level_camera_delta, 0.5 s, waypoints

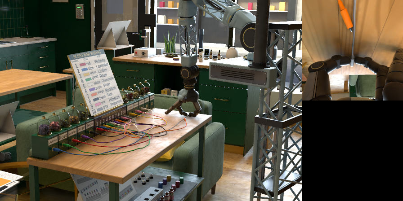R 228 686 2643, 1 98 20, -92 -7 39, 8, tips 0 -17 156, 30 123 159, 0 14 160, -30 121 160. Base. Camera 1569, 0 22 98, 100 -2 0

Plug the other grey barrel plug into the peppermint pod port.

R500504500500500500492t500514493i500491507m500476485r500493506 B500500500
